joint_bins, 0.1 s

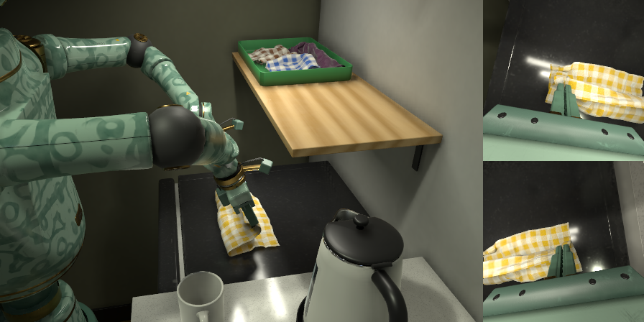R joints 96 3 -123 80 -125 65 71, 532 -5 85, 37 0 -93, -1 -100 0, 2. L joints 89 40 -113 101 75 -67 -87, 519 204 80, 38 0 -93, 0 -100 0, 2. Torso joints 405. Base. Camera 348 -768 679, 18 86 -48, 98 -21 -1

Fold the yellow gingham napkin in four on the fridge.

124 126 128 119 132 126 121 0 126 126 128 122 129 131 124 2 128 128 128 128
